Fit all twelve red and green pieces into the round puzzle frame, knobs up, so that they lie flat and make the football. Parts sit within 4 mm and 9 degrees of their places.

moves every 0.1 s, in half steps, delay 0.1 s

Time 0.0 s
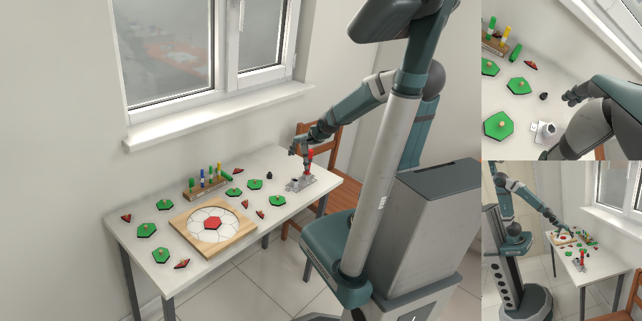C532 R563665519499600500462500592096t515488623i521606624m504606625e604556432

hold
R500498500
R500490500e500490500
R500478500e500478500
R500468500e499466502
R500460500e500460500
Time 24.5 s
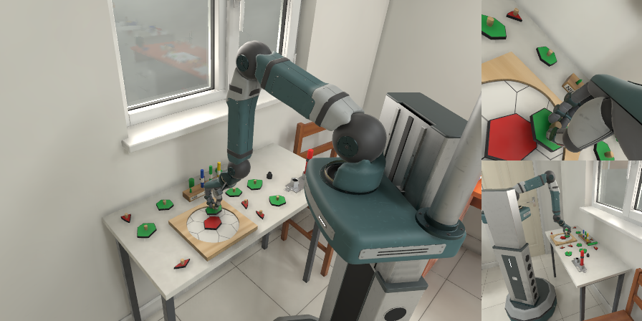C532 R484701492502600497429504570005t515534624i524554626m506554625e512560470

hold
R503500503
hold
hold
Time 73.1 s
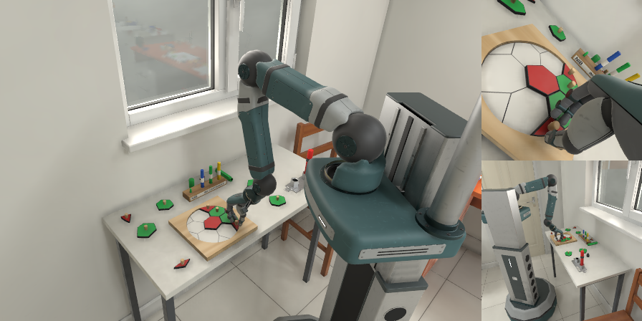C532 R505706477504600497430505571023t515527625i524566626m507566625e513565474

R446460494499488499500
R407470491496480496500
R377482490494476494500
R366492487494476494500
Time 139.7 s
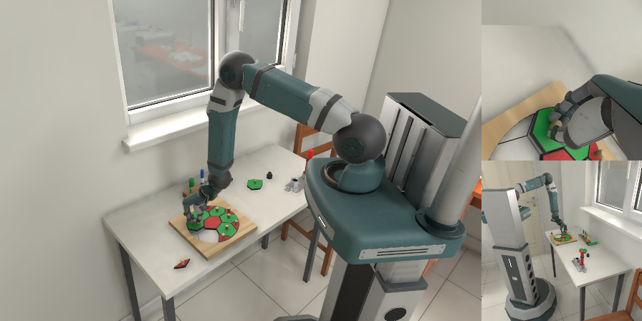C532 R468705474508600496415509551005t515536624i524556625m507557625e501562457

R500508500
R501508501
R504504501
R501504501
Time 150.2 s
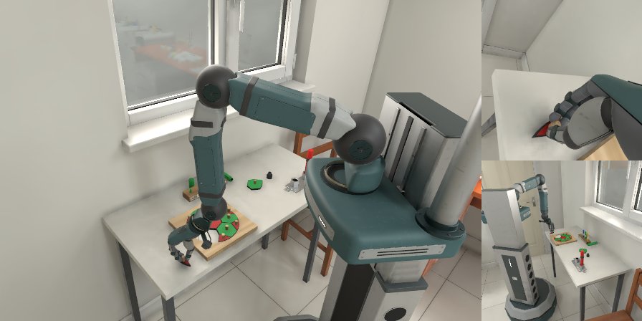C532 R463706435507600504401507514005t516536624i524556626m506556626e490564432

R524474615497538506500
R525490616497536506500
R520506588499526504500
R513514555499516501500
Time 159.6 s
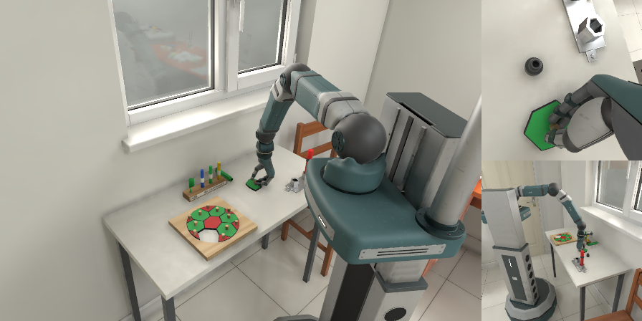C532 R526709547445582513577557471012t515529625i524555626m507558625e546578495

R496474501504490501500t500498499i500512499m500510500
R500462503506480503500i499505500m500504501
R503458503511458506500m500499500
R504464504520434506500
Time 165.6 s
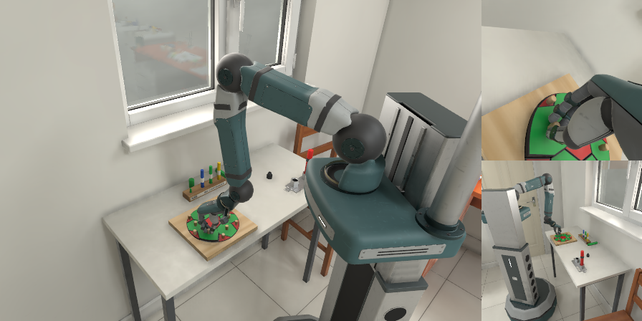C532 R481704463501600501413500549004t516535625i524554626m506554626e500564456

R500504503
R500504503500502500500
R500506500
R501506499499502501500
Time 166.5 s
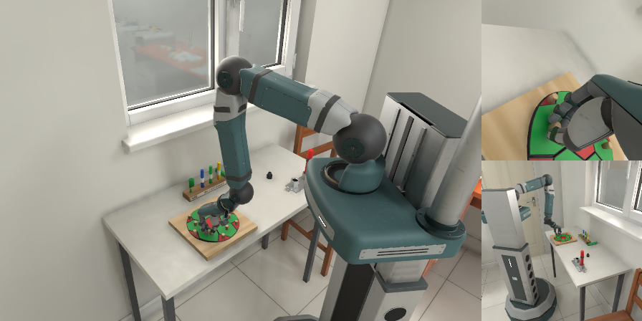C532 R481706463500600501414500551004t515535624i524554625m506553625e499566456

R500500500499500499500
R499492501494502491500
R497484503490502487500
hold
R500498500
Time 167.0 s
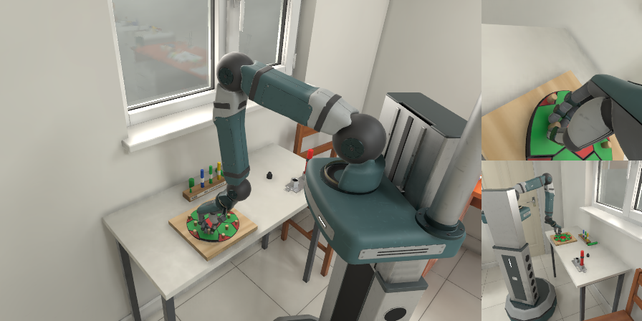C532 R481704463505600497414506551004t515535624i524554625m506553625e500562456

R500508500499500499500
R500512500
R501510501
R501508504
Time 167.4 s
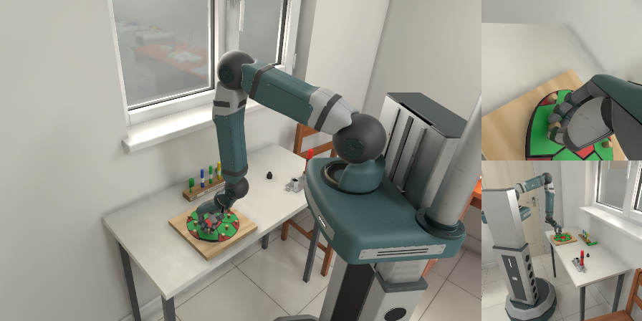C532 R481705463507600496415508552004t515535624i524554625m506553625e500562456

R500506503
R500506500
R499504499499502501500
R499504499
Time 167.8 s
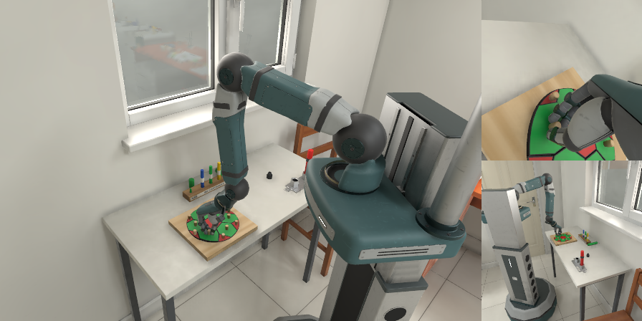C532 R481706463507600496415508552004t515534624i524554625m506552625e500564456

R499504499
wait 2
R500496500
R501490501501498499500t501506499m501500500
R501484501
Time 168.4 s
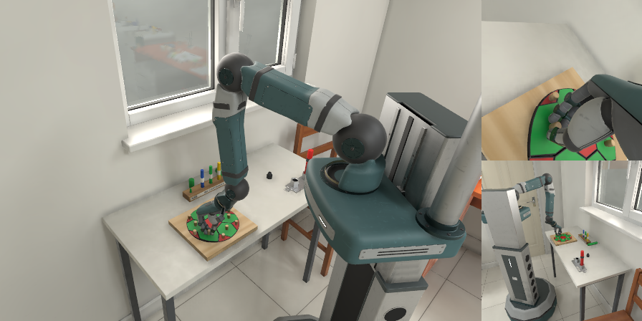C532 R481706463506600495415507552004t515534624i524554625m506552625e500563456

R500484500
R501490499
R500496500
hold
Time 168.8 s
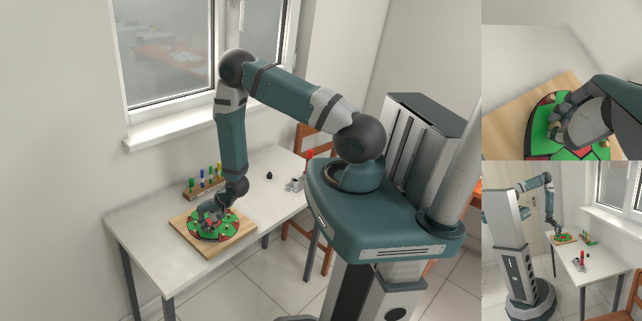C532 R481703463506600496415508552004t515535624i524555626m507554626e501561456

hold
R501500501496508501500
R503500503493514501500
R503500503494510503500
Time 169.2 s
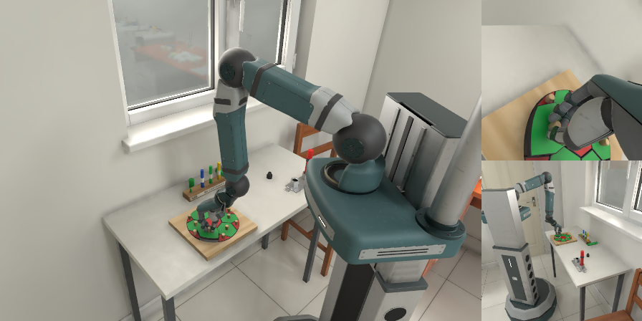C532 R481703463506600494417508554004t515535624i524555626m507554626e501560456

R501504501499504501500
R500510500t502505499
R499516501
R500514503
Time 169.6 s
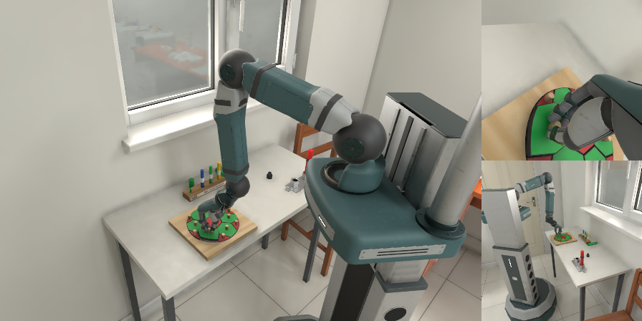C532 R481704463505600492418508557004t515535624i524555626m507554626e501561456

R503510503
R501504501500502500500
R499504499
hold
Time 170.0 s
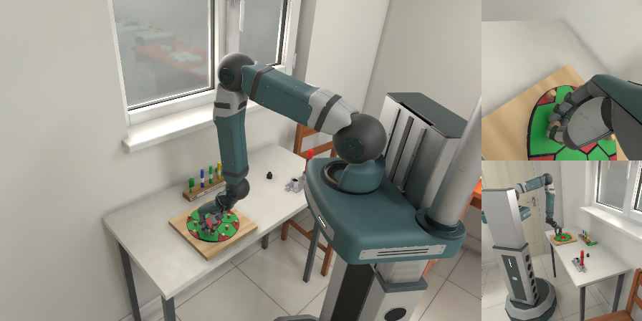C532 R481706464505600492419508557004t516535625i524555626m507554626e500564457

R497504497500500500500
hold
hold
hold
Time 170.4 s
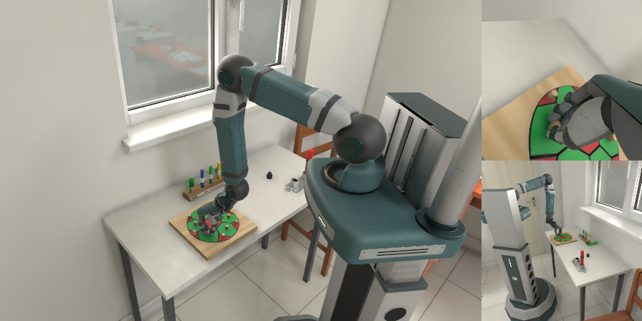C532 R481707463505600492418509557004t516535625i524555626m507553625e500564457

R500498500t500502499i499498499
Rt499500500i500499500m500499500
Rt500498500i500502500m500502500
Rt500496500i500504500m500505500
R500496500t500490500i500511500m500514500
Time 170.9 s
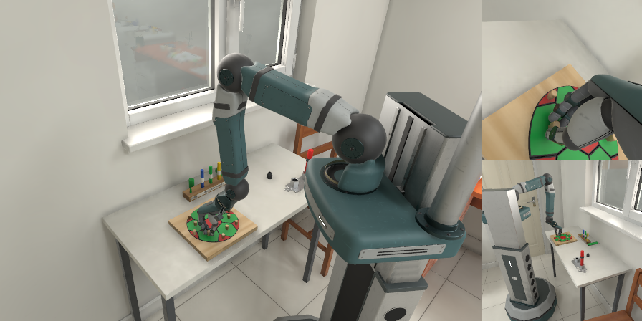C532 R481707463505600492418509557006t516534625i524556626m507554626e500564457

R500490500t500490500i500512500m500514500
R501474501499502499500t499495500i500508500m500509500
R501454504
R507430516497504494500t499502500
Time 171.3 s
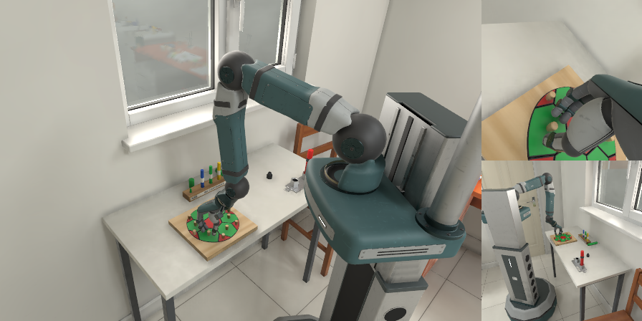C532 R481705463505600492419509557026t516525625i524566626m507566625e501561456

R511412531496506490500
R521408552492512486500
R529416572489516480500
R536434588483518474500
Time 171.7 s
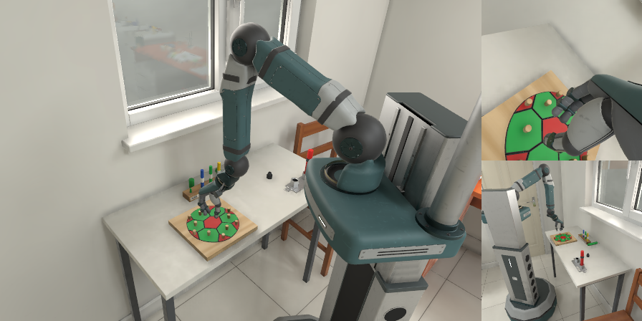C532 R483687469510599488423516561026t515526625i524567626m507568625e510543456

R541452598482520473500
R539472596480518474500
R537490585482514479500
R527504561487510487500
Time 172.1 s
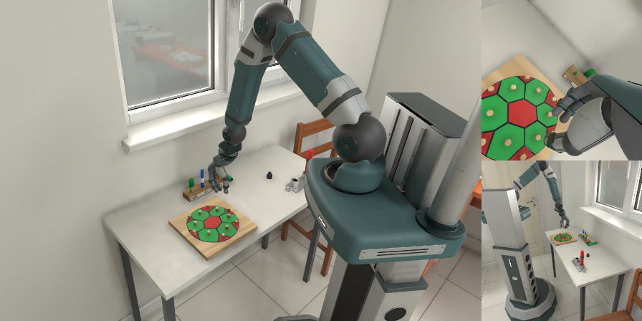C532 R492676487525593473436537567026t515526625i524567626m507568625e522535462

R517512537493506493500
R508508517
R504504504499500499500
R501500501
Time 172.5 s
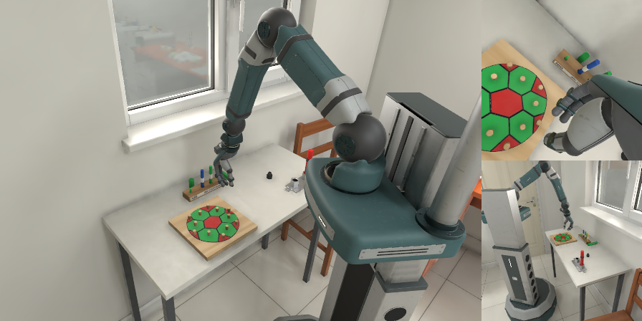C532 R496678496529589465442546568026t515526625i524567626m507568625e524538468

hold
hold
hold
hold
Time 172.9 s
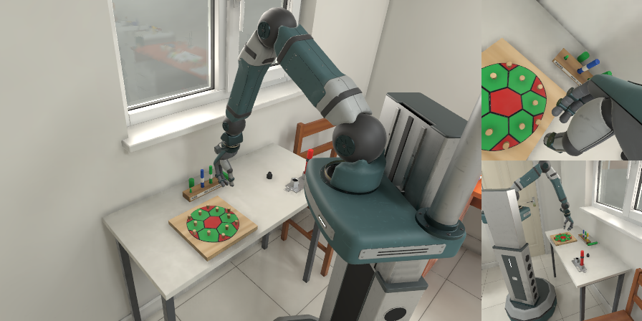C532 R496678496530589465442546568026t515526625i524567626m507568625e525538468

hold
hold
hold
hold
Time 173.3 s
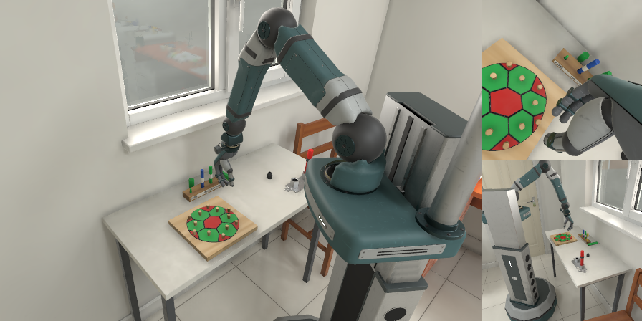C532 R496678496530589465442546568026t515526625i524567626m507568625e525538468

done
